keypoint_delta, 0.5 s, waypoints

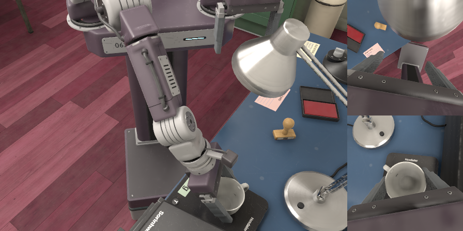R 125 676 341, 48 87 -13, -27 0 -96, 87. L 161 440 621, 0 100 0, -99 0 -14, 110. Camera 746, -1 74 67, 100 1 0

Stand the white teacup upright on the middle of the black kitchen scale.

R500512500497500490503500510 L499500500
